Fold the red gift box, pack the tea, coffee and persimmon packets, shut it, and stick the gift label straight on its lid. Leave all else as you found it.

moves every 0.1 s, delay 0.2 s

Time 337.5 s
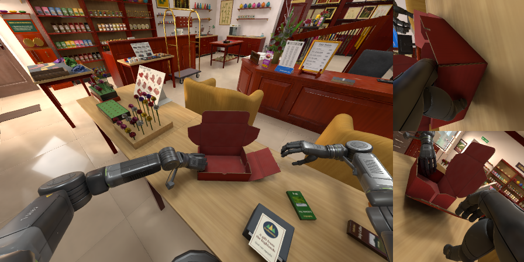C540 R613629345451585519421447532057t515511624i521582625m504583625r487583621l472585609e618592267 L504644351509577563402496519004t514462624i522443625m504444623r488447621l473445609e408597293 E502538

Lt501472487r500506497
R498499498t500503500i500498500m500498500r500498500l501498500
R497507493t500505500i500495500m500495500r500495500l501495500
R495516487500501500500t500505500m500495500
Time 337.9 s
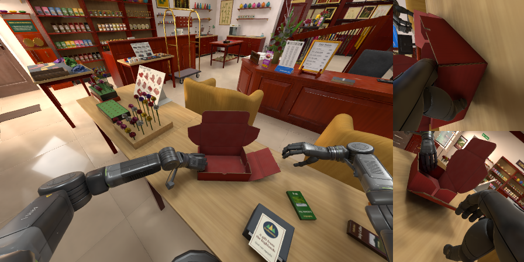C540 R615630345452586519420449532057t515511624i521582625m504583625r487583621l472585609e618592268 L504644351509577563402496519004t514462624i522443625m504444623r488447621l473445609e408597293 E502538

R492522484500500501500t500505500i500496500m500495500r500495500l500496500
R490522485500498501500t500507500i500497500m500498500
R484515494501494501500t500501500i500499500m500498500r500499500
R479508503501491501500t500504500i500497500m500498500
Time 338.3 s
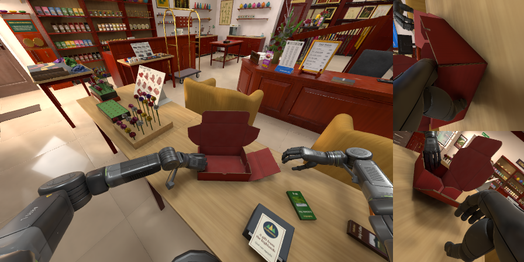C540 R613636341453586519421449533047t515516624i521578625m504578625r487578621l473580609e619596262 L504644351509577563402496519004t514462624i522443625m504444623r487447621l473445609e408597293 E502538

R476503508501489502500t500498500i500500501m500499500
R476502509500488502500t500499500i500501500
R483501506500492501500i500501500
Rr500499500
